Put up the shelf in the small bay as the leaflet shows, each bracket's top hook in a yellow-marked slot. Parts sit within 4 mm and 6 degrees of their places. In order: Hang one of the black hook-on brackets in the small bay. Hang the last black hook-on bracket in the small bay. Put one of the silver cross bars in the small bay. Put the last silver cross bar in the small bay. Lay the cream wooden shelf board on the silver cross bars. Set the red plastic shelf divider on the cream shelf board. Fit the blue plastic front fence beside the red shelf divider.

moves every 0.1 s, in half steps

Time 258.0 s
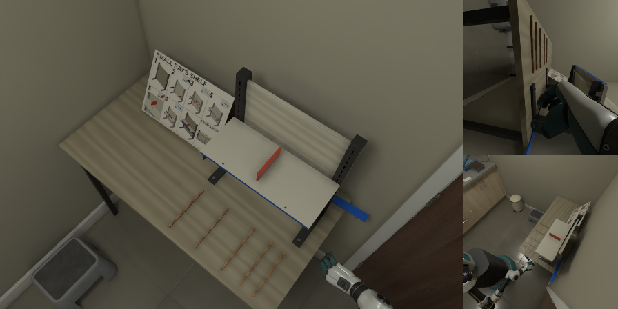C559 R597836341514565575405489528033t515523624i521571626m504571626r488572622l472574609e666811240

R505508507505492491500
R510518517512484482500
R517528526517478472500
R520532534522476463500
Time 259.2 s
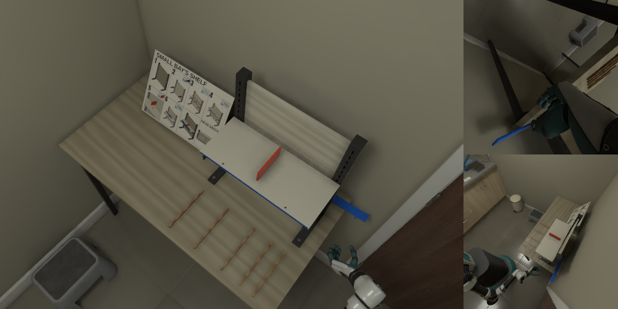C559 R614849358527525593427568503033t515523624i521571626m504571626r488572622l472574609e653821243

R534508528503498441500
R532508530501498441500
R528506533501498441500
R529506537500498439500
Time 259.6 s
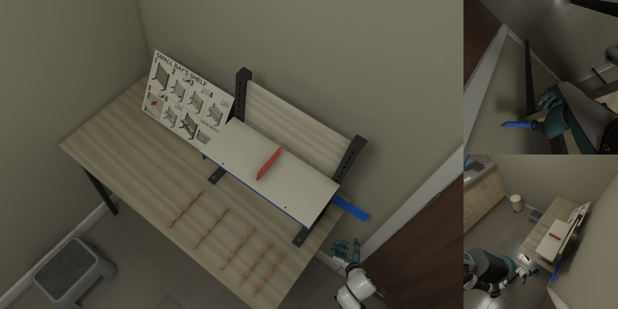C559 R620851364533514594455589503033t515523624i521571626m504571626r488572622l472574609e641826247

R527506539499500442500
R530508545497502444500
R529506553498500452500
R530502561498500464500
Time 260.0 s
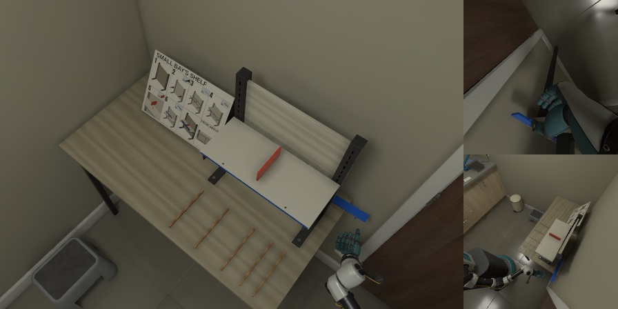C559 R626852374535502593492600501033t515523624i521571626m504571626r488572622l472574609e628827254

R525498557500500482500
R522496550
R514496529
R505494509500500500500
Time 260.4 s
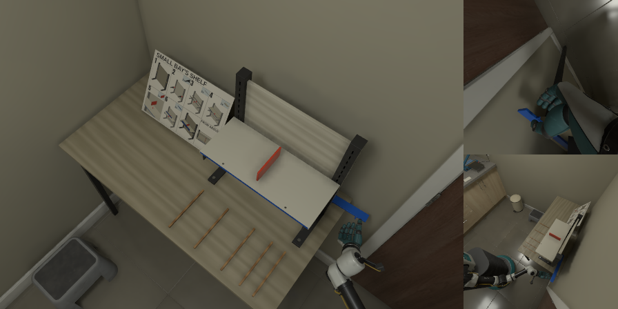C559 R631853384536500593500600500033t515523624i521571626m504571626r488572622l472574609e622823263

hold
hold
hold
R503496510
R508494519
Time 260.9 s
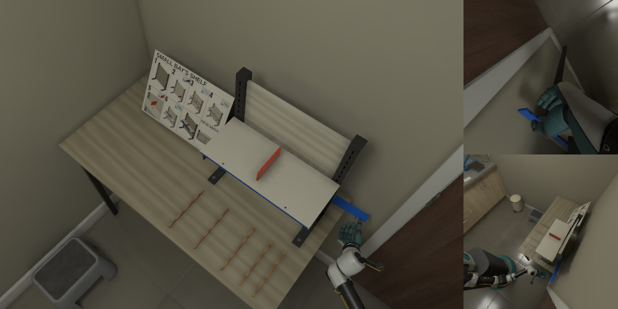C559 R631853384535500594500600500033t515523624i521571626m504571626r488572622l472574609e622822263

R511492525
R509494523
R508494519
R506494517
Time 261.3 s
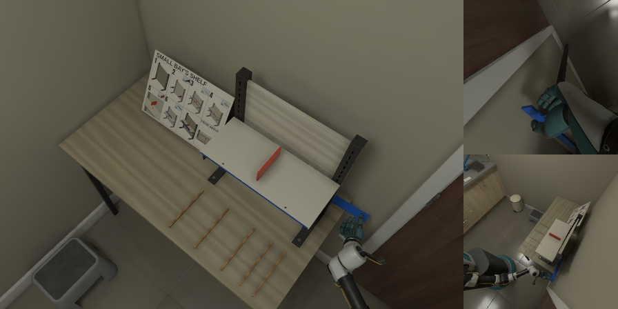C559 R633852390535500594500600500033t515523624i521571626m504571626r488572622l472574609e619819268

R506494513
R505494511t500505500i500495500m500495500r500495500l500495500
R505494509t500506499i500496499m500498499
R503494508t500504500i500496500m500496500
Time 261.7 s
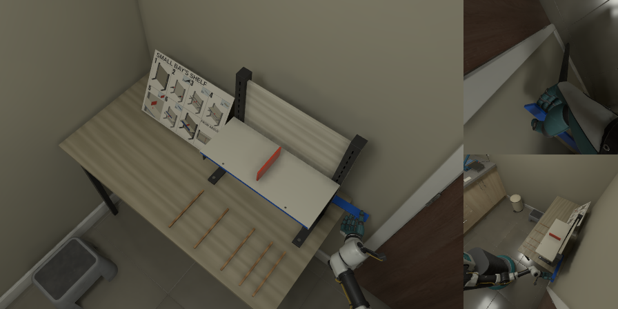C559 R634852392536500593500600500029t515525624i521569626m504569626r488570622l472572609e618816271

Rt500507498i500495499m500498499
R500496498t500499500i501500500m499500500
Rt501507498i500496499m500498499
Rt500500501i500497500m500496500r500495500l500495500
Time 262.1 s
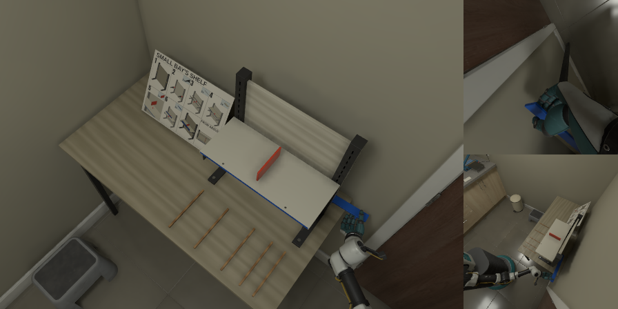C559 R634852394535500594500600500021t515530623i521565625m504567625r488567622l472569609e617815272

Rt500501501
Rt499500502i500497501m500496501r500495500l500495500
Rt500502501i500497501m500496501r500495500l500495500
Rt500504500i500496500m500496500r500495500l500495500
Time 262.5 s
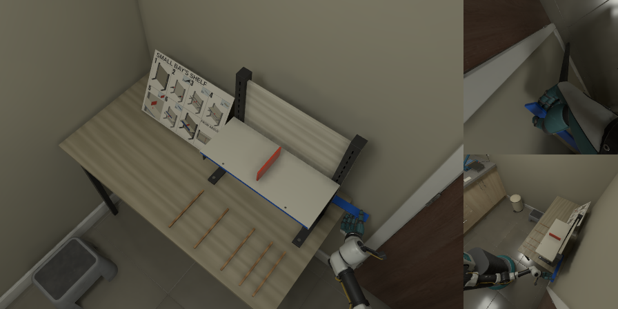C559 R634852394535500594500600500015t515531625i521561626m504562626r488561622l472563609e617815272

Rt500506500i500494500m500494500r500495500l500495500
Rt500506500i500494500m500494500r500495500l500495500
Rt500505500i500494500m500495500r500495500l500495500
Rt500502500i500498500m500494500r500494500l501494500
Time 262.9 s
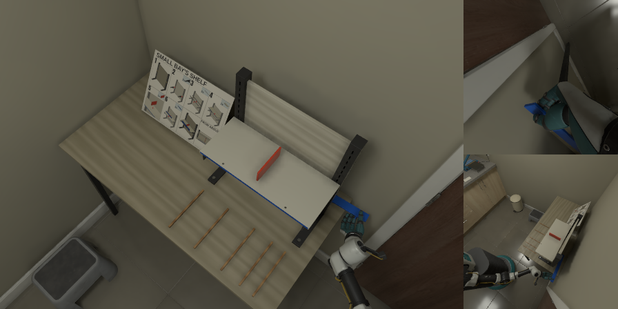C559 R634852394535500594500600500005t515536625i521555626m504556626r487556622l472557609e617815272

Rt500508497i500495498m500498499r500498499l501494500
Rt501517494i500492497m500497498r500497499
Rt503526490i499488495m500496497r501497499
Rt503525490i499487495m500495497r501496499
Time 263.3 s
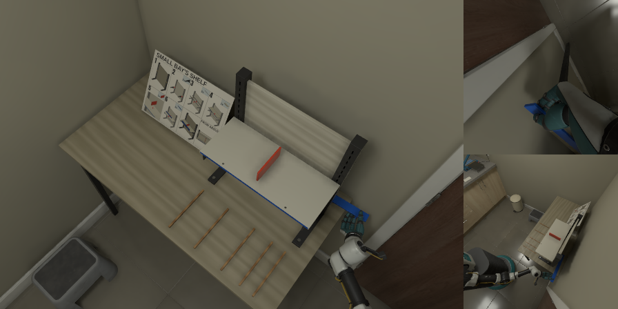C559 R634852394535500594500600500002t515537625i521554626m504555626r487554622l473551609e617815272

Rm500493497r501495498l500499500
hold
Ri499486494
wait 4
R501494496
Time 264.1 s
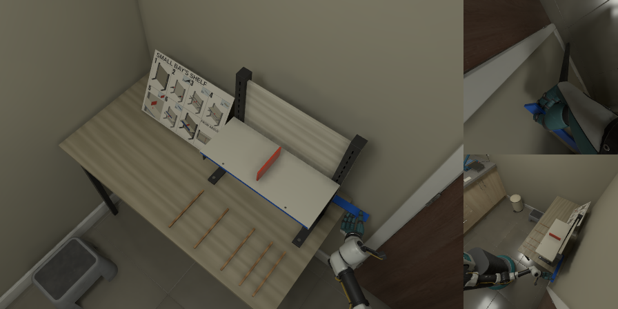C559 R634852394535500594500600500001t516538625i523554626m503554626r487554622l473550609e617815272

hold
hold
hold
R516492482500502500500
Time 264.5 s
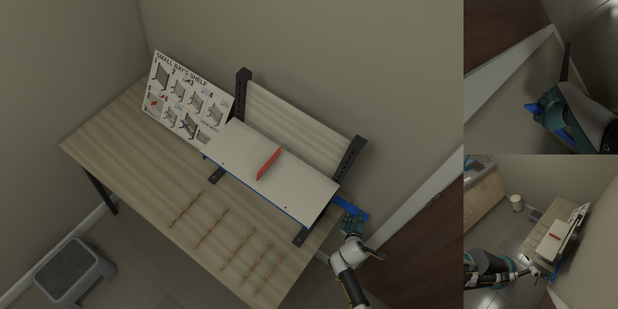C559 R635852393536500593500600500001t515538625i523554626m503554626r487554622l473550609e617815272

R530492466500504500500
R542492452502504500500
R546490448502504502500
R547490444500506502500
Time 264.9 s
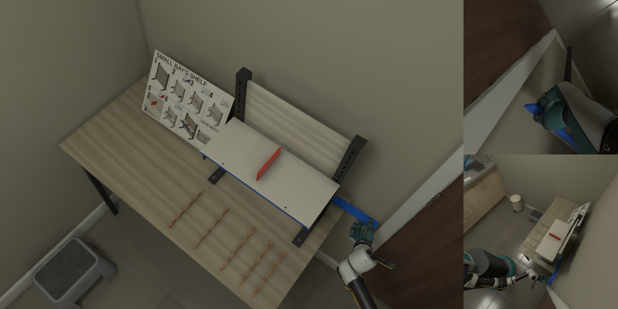C559 R643851384538500592500600500001t515537625i523554626m503554626r487554622l473550609e628820264

R547490442500506500500
R545492440502506500500
R545492440502508500500
R543492438500508500500
